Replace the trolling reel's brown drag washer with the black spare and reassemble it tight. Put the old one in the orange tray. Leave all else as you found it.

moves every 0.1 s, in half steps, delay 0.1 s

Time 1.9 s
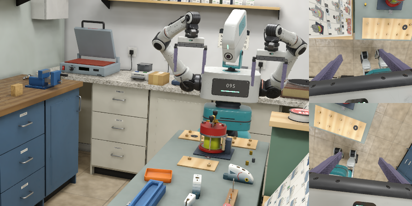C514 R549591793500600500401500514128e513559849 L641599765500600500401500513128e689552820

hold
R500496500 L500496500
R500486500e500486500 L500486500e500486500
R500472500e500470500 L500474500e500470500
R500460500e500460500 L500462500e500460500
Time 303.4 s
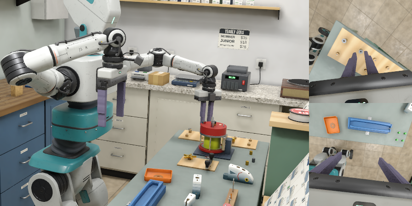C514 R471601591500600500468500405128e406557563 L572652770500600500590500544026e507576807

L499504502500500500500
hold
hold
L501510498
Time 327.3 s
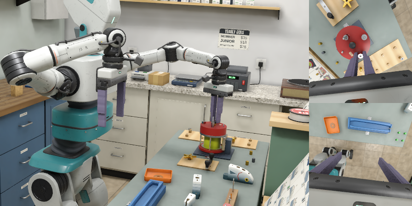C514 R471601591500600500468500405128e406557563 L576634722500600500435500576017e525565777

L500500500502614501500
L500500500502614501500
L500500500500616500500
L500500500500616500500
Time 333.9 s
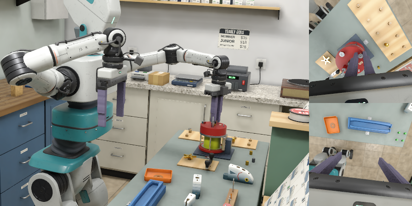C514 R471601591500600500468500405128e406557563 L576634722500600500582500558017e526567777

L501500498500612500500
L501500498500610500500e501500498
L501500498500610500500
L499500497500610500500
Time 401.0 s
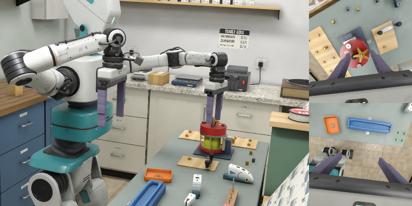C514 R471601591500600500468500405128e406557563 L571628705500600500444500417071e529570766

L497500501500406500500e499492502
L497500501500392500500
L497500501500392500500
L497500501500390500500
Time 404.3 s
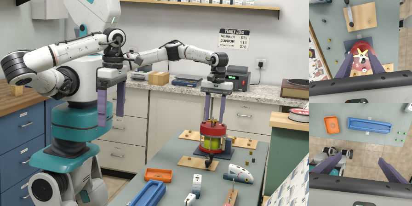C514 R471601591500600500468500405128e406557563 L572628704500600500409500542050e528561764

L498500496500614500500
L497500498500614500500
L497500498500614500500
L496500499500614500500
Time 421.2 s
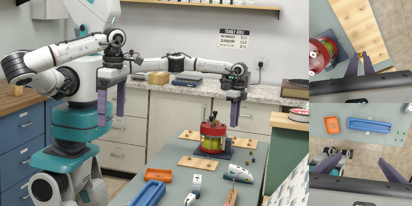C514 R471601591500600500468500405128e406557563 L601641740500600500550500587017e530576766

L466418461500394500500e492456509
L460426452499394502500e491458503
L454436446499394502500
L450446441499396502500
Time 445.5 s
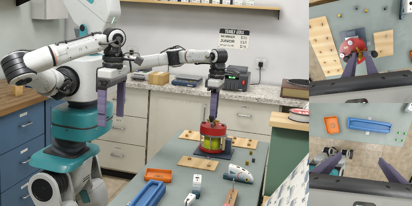C514 R471601591500600500468500405128e406557563 L571625704500600500477500403027e529568765

L500500500500390500500
L500500500500388500500
L500500500500388500500
L502500501500390500500
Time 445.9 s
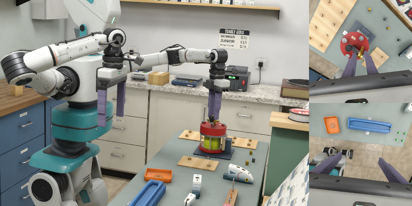C514 R471601591500600500468500405128e406557563 L571625704500600500558500419027e529567765

L502500501500390500500e496488502
L500500500500390500500
L498498499500390500500
L500500500501390498500
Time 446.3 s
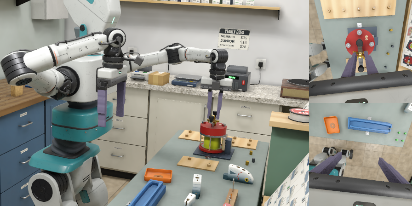C514 R471601591500600500468500405128e406557563 L571625704499600500599501490027e529565765

L500500500501390498500
L500500500498390499500
L500500500498390499500
L500500500500388500500
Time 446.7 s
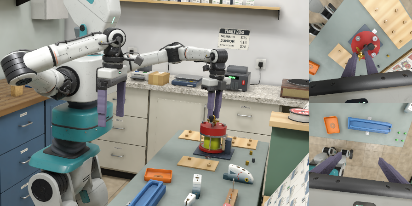C514 R471601591500600500468500405128e406557563 L571625704500600500574500568027e528564765

L500500500500388500500e497486498
L500500500500390500500
L500500500500390500500
L500500500500390500500
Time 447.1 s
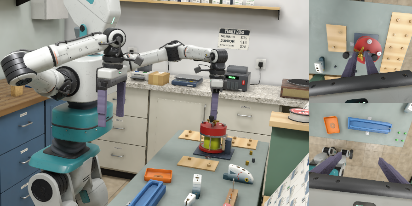C514 R471601591500600500468500405128e406557563 L571625704500600500498500600027e528562765

L500500500500390500500
L498500499500390500500
L500500500500390500500
L500500500500398500481e498486496
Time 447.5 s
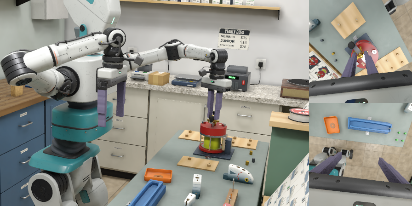C514 R471601591500600500468500405128e406557563 L571625704500600500423500564027e527561765

L500500500500436500500
L500500500500478500500
L500500500
hold
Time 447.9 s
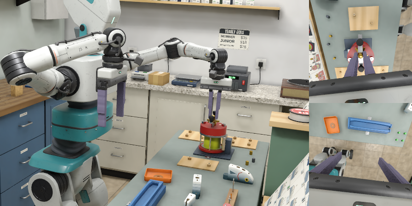C514 R471601591500600500468500405128e406557563 L571625704500600500402500520017e527559765

hold
L500500500500548500500
L500500500500594500500
L500500500500608500500
L500500500500610500500
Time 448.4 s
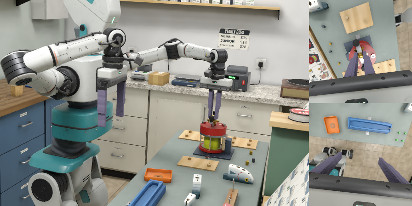C514 R471601591500600500468500405128e406557563 L571625704500600500415500553017e527560765

L500500500500612500500
L500500500500610500500e502502497
L500500500500610500500
L500500500500610500500
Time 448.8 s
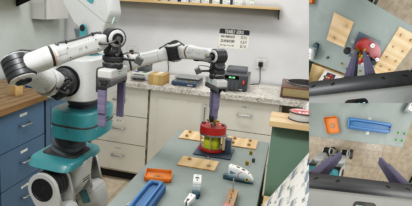C514 R471601591500600500468500405128e406557563 L571625704500600500473500596017e528562766

L501500498500610500500
L501500498500612500500
L501500498500612500500
L501500498500610500500
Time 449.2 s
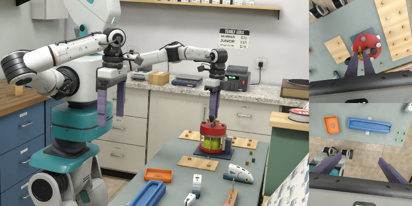C514 R471601591500600500468500405128e406557563 L571625704500600500563500578017e528564766

L501500498500610500500
L501500498500610500500e500502500
L501500498500610500500
L501500498500612500500
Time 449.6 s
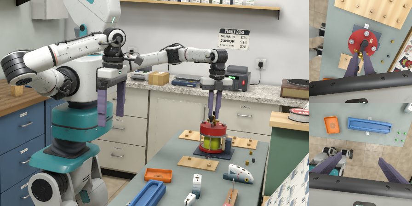C514 R471601591500600500468500405128e406557563 L571625704500600500600500504017e529565766

L499500497500612500500
L499500497500610500500
L499500497500610500500
L498500499500612500500
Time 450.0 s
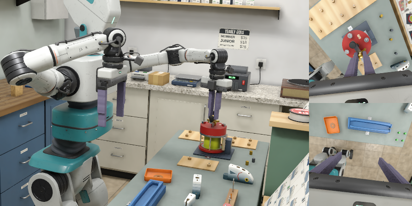C514 R471601591500600500468500405128e406557563 L571625704500600500569500428017e529567766

L498500499500612500500e500498500
L498500499500612500500
L498500499500612500500
L500500500500604500500
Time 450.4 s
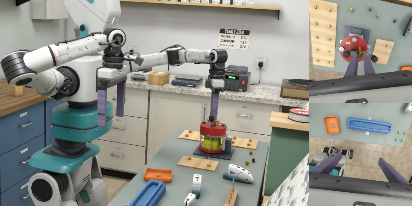C514 R471601591500600500468500405128e406557563 L571625704500600500491500400017e529568766

L501500498500564500500
L501500498500522500500
hold
L500500500500502500500
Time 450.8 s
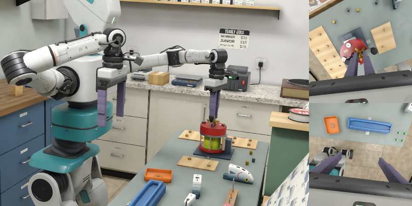C514 R471601591500600500468500405128e406557563 L571625704500600500445500416017e529569766

hold
L500500500500502500511
hold
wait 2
L500500500500500500500
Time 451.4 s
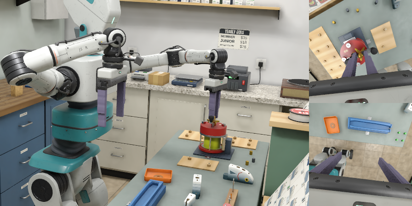C514 R471601591500600500468500405128e406557563 L571625704500600500445500417028e529569766

hold
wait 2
L500490500
L500476500500500500540
L500458500500500500540
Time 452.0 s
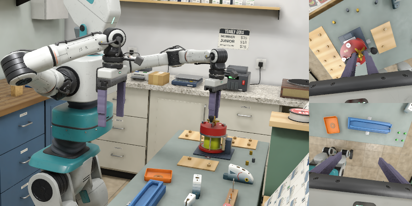C514 R471601591500600500468500405128e406557563 L571625704500600500445500417028e529568766

L497444501500500500540
L485436504500500500540
L470434509500500500540
L450440517500500500527
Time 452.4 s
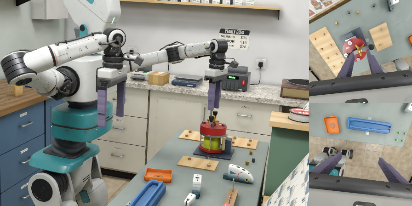C514 R471601591500600500468500405128e406557563 L569613704500600500445500417053e528564765

L434450523e480462537
L427462526e475462546
L425470527e476472544
L434480523e477480538
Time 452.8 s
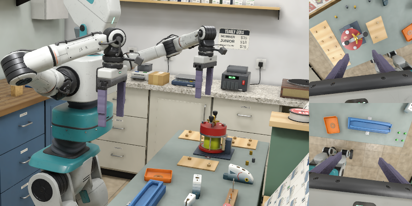C514 R471601591500600500468500405128e406557563 L556601709501600500445500417080e524556773

L446488520e480480530
L460492514e486488522
L473496508e492494512
L488498504501500503500
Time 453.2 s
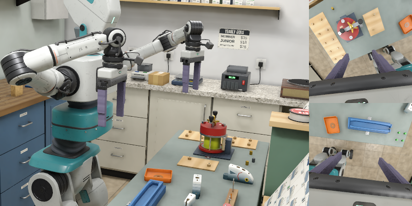C514 R471601591500600500468500405128e406557563 L544598713501600500445500417080e519553781

L497500501
hold
hold
hold
